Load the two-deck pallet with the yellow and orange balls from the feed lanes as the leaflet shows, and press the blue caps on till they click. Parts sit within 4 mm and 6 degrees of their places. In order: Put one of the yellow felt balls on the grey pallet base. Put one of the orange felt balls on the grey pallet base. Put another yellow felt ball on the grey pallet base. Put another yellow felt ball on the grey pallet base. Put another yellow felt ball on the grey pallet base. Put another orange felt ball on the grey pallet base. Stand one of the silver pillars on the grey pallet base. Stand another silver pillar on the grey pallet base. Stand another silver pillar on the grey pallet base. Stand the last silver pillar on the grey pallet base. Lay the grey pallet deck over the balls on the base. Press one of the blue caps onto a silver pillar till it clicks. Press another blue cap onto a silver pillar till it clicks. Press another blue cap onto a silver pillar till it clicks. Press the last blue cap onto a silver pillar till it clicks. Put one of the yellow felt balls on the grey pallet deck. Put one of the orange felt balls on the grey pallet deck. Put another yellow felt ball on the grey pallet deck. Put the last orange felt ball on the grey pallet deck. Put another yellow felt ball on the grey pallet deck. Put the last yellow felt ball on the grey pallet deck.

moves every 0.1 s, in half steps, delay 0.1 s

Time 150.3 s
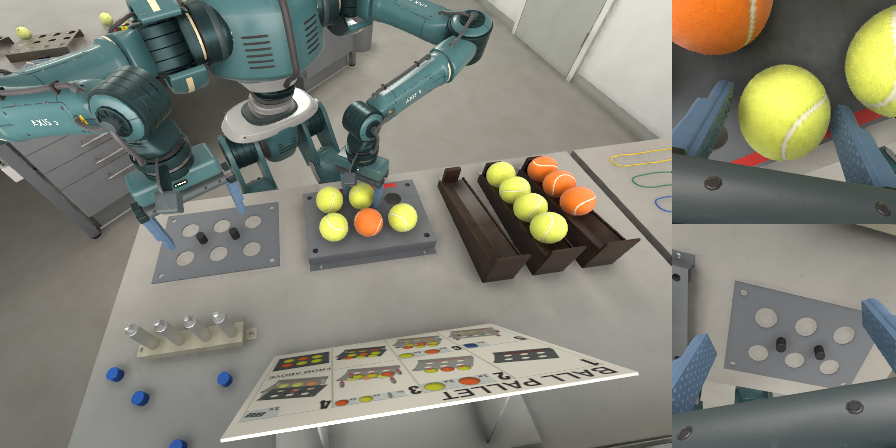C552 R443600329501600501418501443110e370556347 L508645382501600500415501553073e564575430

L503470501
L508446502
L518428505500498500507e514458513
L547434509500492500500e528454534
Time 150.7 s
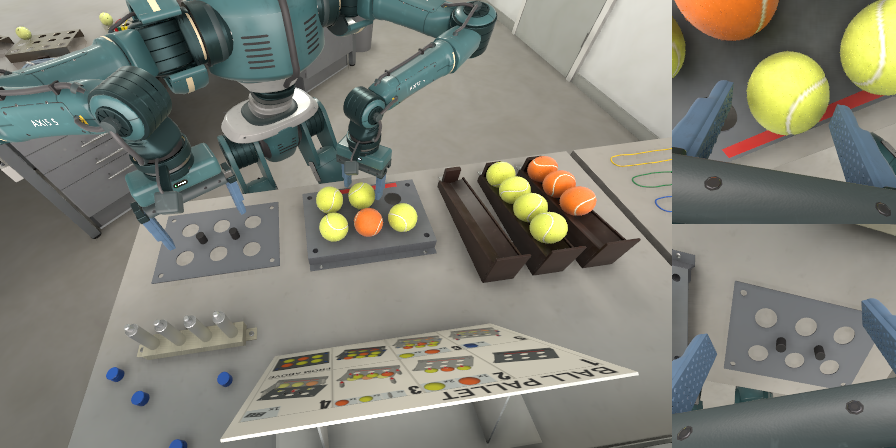C552 R443600329501600501418501443110e370556347 L510636383501600499415501553074e565571431

L580450513500486500500
L597472518500484500500
L606486519500482500500
L607496518500480500500
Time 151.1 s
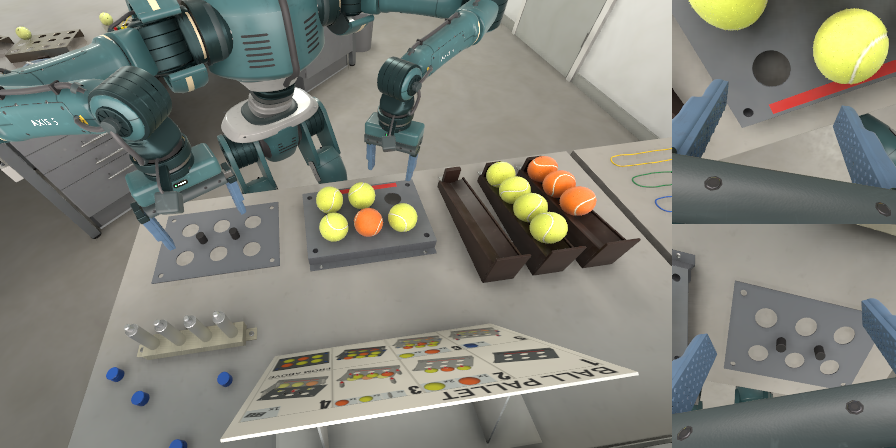C552 R443600329501600501418501443110e370555347 L527627386501600499410501544080e573564442

L609500517500480500500
L608502520502480499500
L608500520502480499500e516496559
L607500518500480500500e513492554
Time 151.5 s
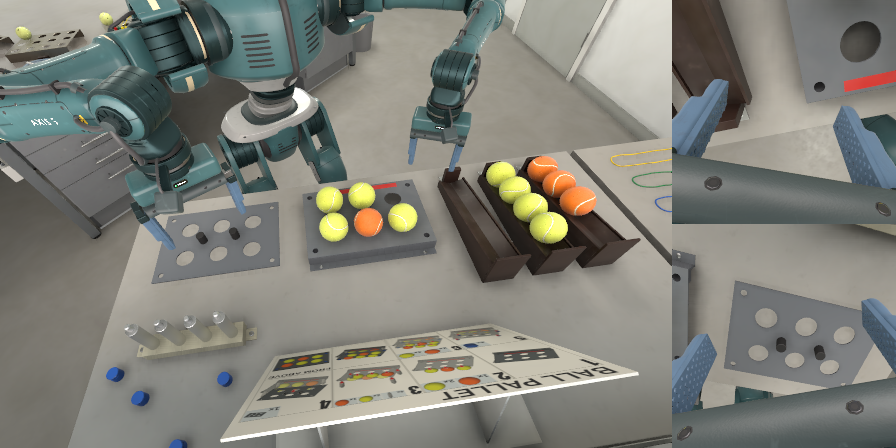C552 R443600329501600501418501443110e370555347 L551627391500600500404500529080e579564458

L606500517500480500500
L607500518500480500500
L608500520499480498500
L607500518501480497500
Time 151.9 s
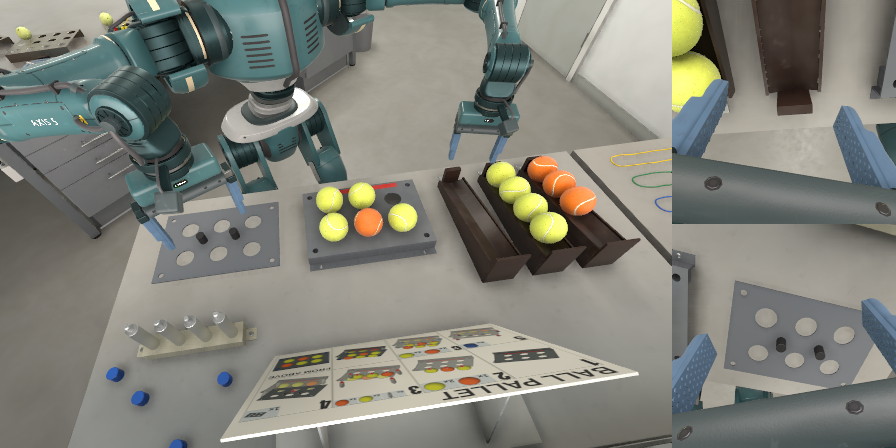C552 R443600329501600501418501443110e370555347 L575626395500600499401500514080e581564468

L607500518502480499500
L607500518500480500500e502494506
L606502517499480498500
L606504517499482498500
